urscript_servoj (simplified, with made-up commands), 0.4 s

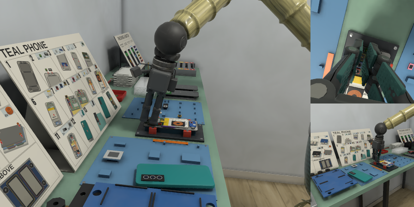R joints 134 -1 60 100 -57 -56 61, 633 245 51, 19 7 -98, 36 -93 1, 11. Torso joints 442. Camera 309 859 338, 42 -84 -34, -89 -46 4
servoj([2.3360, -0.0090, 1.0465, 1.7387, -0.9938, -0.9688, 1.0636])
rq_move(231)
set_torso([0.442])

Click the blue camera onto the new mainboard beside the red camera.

servoj([2.3296, -0.0154, 1.0377, 1.7407, -0.9997, -0.9546, 1.0696])
rq_move(239)
